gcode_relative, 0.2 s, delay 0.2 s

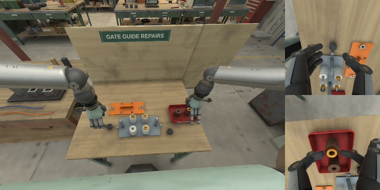R 488 -349 904, 0 0 -100, -100 0 0, 38, tips 0 -29 129, 23 99 132, 0 27 130, -23 102 129. L 416 215 971, -1 1 -100, 100 -1 -1, 53, tips 0 36 145, 23 -34 147, 0 -35 147, -23 -35 147. Base. Camera 132 -5 1521, 64 -4 -77, -6 -100 0

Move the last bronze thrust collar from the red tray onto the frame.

T1 G91 G1 X0.4 Y-0.2 Z0.5 A0.0 B0.0 C0.0 S19.1
T1 M100 (thumb) 0.0 3.3 0.0
T1 M100 (middle) 0.0 -3.7 0.0
T2 G91 G1 X0.0 Y0.0 Z0.0 A0.0 B0.0 C0.0 S54.3
